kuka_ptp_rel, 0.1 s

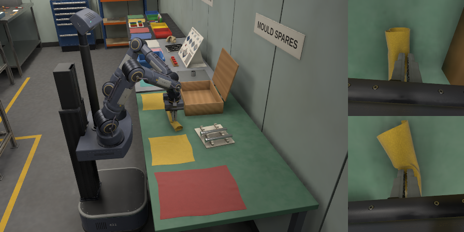R joints -23 34 0 98 -22 58 -56, 447 -68 38, 0 0 -100, -100 -5 0, 4. L joints -15 37 14 97 -30 60 -42, 445 48 34, 0 -1 -100, 100 4 0, 4. Torso joints 407. Base. Camera 314 -1564 948, 8 86 -51, 99 -10 -2

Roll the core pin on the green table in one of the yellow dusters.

R: PTP_REL {A1 -0.09, A2 -0.26, A3 0.07, A4 -0.18, A5 0.09, A6 0.45, A7 -0.04}
R: GRIP(7.1)
L: PTP_REL {A1 -0.02, A2 -0.23, A3 0.10, A4 -0.19, A5 0.14, A6 0.40, A7 -0.13}
L: GRIP(7.3)
